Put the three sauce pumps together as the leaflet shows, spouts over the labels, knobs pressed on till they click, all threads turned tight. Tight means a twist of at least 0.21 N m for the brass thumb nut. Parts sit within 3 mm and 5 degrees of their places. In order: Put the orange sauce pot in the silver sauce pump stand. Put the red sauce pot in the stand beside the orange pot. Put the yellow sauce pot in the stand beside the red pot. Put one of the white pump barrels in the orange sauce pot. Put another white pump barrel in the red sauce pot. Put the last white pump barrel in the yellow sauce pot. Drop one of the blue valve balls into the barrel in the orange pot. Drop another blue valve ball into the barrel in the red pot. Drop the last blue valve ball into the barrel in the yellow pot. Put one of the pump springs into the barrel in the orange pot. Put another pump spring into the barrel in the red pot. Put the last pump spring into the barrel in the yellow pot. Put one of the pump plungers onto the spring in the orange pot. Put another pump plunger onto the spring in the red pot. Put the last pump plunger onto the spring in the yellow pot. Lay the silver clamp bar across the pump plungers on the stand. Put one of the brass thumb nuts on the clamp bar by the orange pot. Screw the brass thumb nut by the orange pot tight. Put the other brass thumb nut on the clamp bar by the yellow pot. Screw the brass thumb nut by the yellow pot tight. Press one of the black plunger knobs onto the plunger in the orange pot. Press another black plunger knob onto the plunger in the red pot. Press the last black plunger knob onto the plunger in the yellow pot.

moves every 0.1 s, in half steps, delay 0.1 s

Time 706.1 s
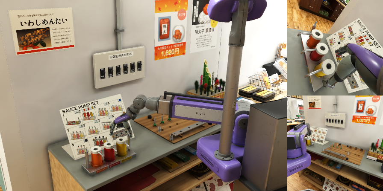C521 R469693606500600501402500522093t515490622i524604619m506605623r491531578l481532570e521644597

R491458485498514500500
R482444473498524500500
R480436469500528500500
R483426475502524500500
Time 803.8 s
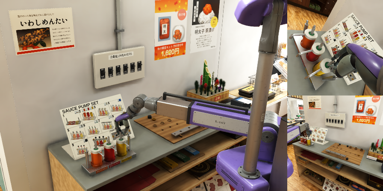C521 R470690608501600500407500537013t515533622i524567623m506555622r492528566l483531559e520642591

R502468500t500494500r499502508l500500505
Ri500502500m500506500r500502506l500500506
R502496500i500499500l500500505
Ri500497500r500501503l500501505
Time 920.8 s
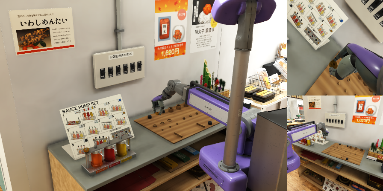C521 R521685660500600501421500562006t515528622i516565623m507533571r492528564l483531556e562637627

R438496430498484502500
R440498430500484502500
R438498428500484502500
R440498430500484500500
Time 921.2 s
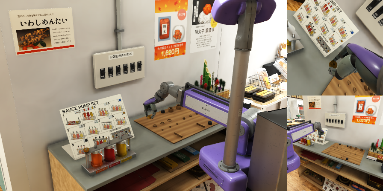C521 R510684648500600501416500554006t516528622i516565623m507533570r492529564l483531556e553637618

R440498430498484500500
R440500430498484502500
R438502428498484502500
R438502428500482502500
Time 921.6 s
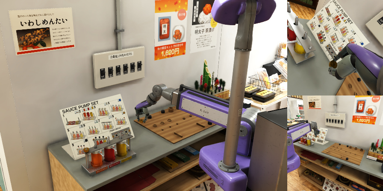C521 R497685634501600501411500545006t516528622i516565623m507533570r492529564l483531556e544637610

R440502430500484502500
R446504439500486502500
R453506445498488500500
R466508460498490500500
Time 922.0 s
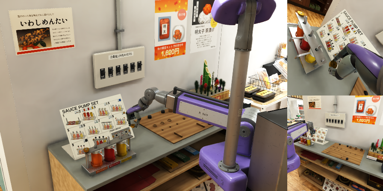C521 R485686621500600501406500535006t516528622i516565623m507533570r492529564l483531556e534638601

R478512471
R489518485500496502500
R496522494
R502514500
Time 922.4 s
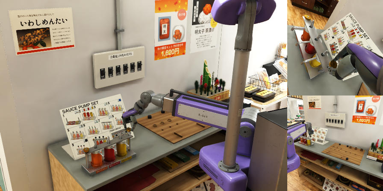C521 R480688614501600500405500530006t516528622i516565623m507533570r492529564l483531556e530640598

hold
hold
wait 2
Rt500519494
R504500502
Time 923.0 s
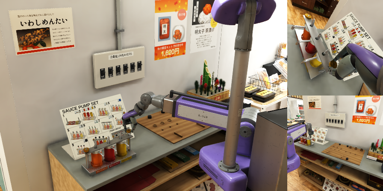C521 R480690614500600500405500530006t516528622i516565623m507533570r492529564l483531556e530642598

hold
hold
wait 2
R500502500
R498504500
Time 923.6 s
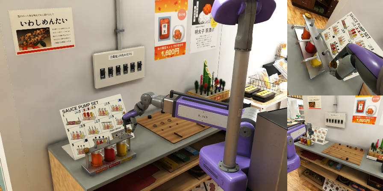C521 R480691614500600500405500530006t515528622i516565623m507533570r492529564l483531556e530642598

R498508500
R500508500
R500508500
R502506500
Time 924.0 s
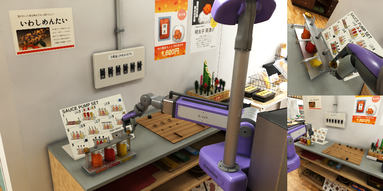C521 R479692614500600500405500530006t515528622i516565623m507533570r492529564l483531556e529643598

R502506500
R502508500
hold
hold
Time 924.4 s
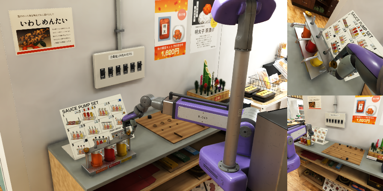C521 R479694614500600500405500530006t515527622i516565623m507533570r492529564l483531556e529645598

hold
R502498502500506500500
R502498502500516500500t502520493
R502500502500532500500
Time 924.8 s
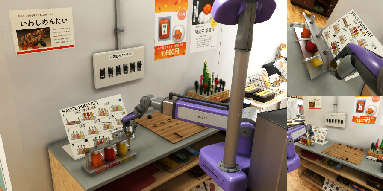C521 R479694614500600500405500531006t515527622i516565623m507533570r492529564l483531556e529645598

R500500500500548500500
R500500500500574500500
R500500502500598500500
R500500502502610500500
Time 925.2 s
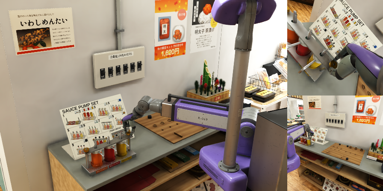C521 R479695614500600499425501566006t515527622i516565623m507533570r492529564l483531556e527645591

R500500504502614500500
R502500504502612500500
R502500504502614500500t504520493
R502500504500612498500
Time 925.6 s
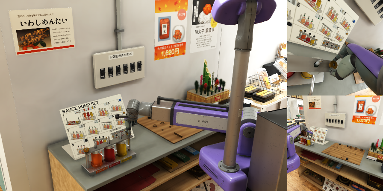C521 R479695615499600499481501598006t514527622i516564623m507533570r492529564l483531556e513645582

R502500504500606498500
R502498502500570498500
R500498502500532498500
hold
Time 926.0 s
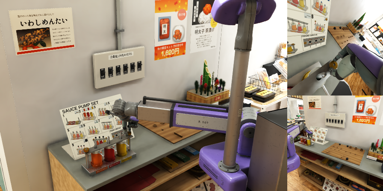C521 R479695615499600500548500588006t514527622i516564622m507533570r492529564l483531556e495645582

hold
R502498500500500500500t506520493
hold
hold
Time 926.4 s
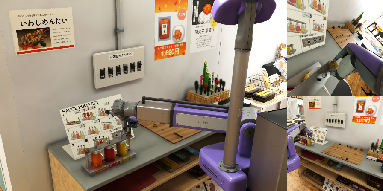C521 R479694615499600501549500587006t515527622i516564622m507533570r492529564l483531556e494645583

hold
R500498502500494500500t504517494i502485496r500500499
R500500502498486500500t502507498i501494499
R500500502498470498500t500499500i500501500r499500500l499500500
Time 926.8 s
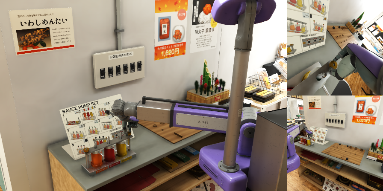C521 R479695615499600501547500588006t515527622i516565622m507533570r492529564l483531556e494645582

R500500502500450498500r499500500l499500500
R502500502500424500500i500501500r500500499l501500500
R504498502500404502500t499499500r501500500l501500500
R504498500500392502500t499498500i500502500
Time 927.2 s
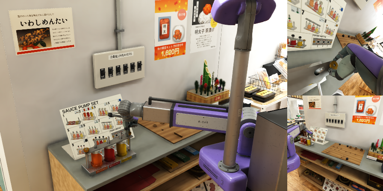C521 R479695615500600500519500598009t516525622i516566623m507533570r492529564l482531556e502645581

R504498500500390500500
R504498500500388500500t499500499
R504496500500388502500
R502496500500388504500
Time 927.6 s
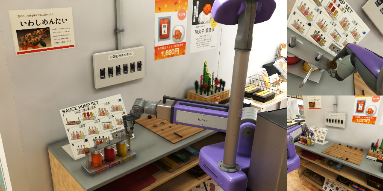C521 R479695615502600500448501586012t515523622i516568623m507533570r493529564l483531556e520645585

R502496500498390504500
R502498500498390502500i500501500m500500504r499500503l500500502
R502498500498388502500i500503500m500501505r499499505l500500508
R502496500498388502500m499502511r499501509l500501510
